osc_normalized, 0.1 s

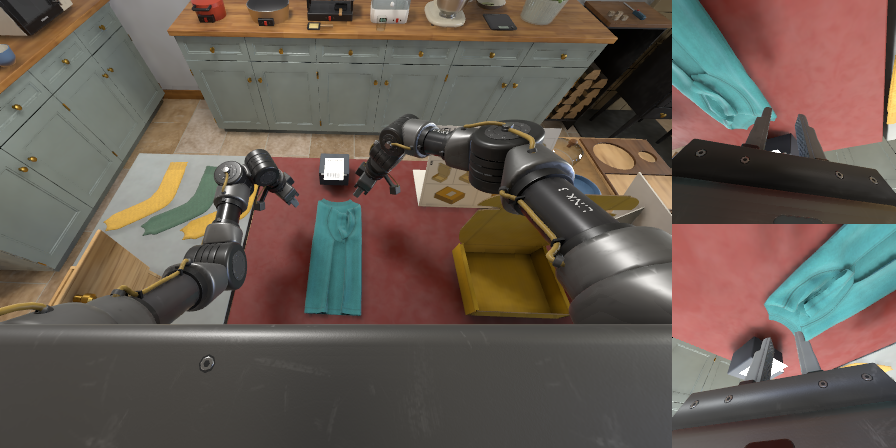R 646 -82 142, 16 27 -95, -85 52 1, 31. L 611 152 132, 19 -20 -96, 68 73 -2, 34. Base. Head 0 60. Camera 117 0 825, 50 0 -87, 0 -100 0

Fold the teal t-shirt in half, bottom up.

[0.000, 0.000, 0.000, 0.000, 0.000, 0.000, 0.44, 0.048, -0.067, 0.007, -0.010, -0.009, -0.072, 0.38, 0.000, 0.000, 0.000, 0.000, 0.000]
